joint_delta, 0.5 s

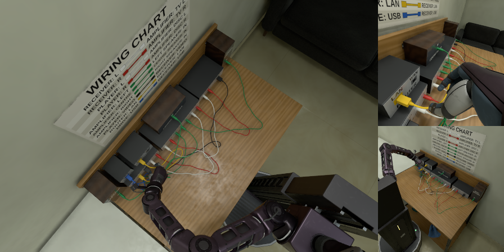R joints 124 24 114 90 -7 41 -44, 206 -641 173, -1 -50 -87, -100 0 1, 15, tips 12 20 105, 13 58 105, 5 37 63, -8 34 55, -18 34 49. Torso joints 559. Base. Camera 162 -468 1240, -19 -15 -97, -61 79 0

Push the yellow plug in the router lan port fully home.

R470560513389507542495499t500500500i500500500m500500500r500500500l500500500 B500500500
